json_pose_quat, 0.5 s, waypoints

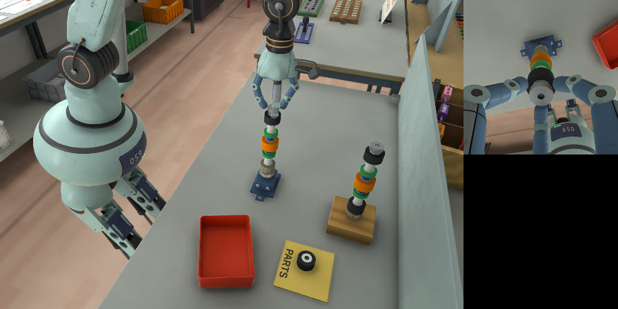R 477 17 268, 1 0 -100, -70 -72 0, 35, tips 0 -26 147, 22 12 147, -22 13 147. Base. Camera 621 -718 745, -25 72 -65, 94 33 1
{"arm": {"position": [0.477, 0.017, 0.268], "rotation": [0.002, -0.927, 0.376, -0.002], "gripper": 0.035, "thumb": [0.000, -0.026, 0.147], "index": [0.022, 0.012, 0.147], "middle": [-0.022, 0.013, 0.147]}, "base": [0.000, 0.000, 0.000]}

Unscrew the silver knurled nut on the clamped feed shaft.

{"arm": {"rotation": [0.002, -0.775, 0.632, -0.002], "gripper": 0.023, "thumb": [0.000, -0.019, 0.147], "index": [0.016, 0.009, 0.147], "middle": [-0.016, 0.009, 0.147]}}
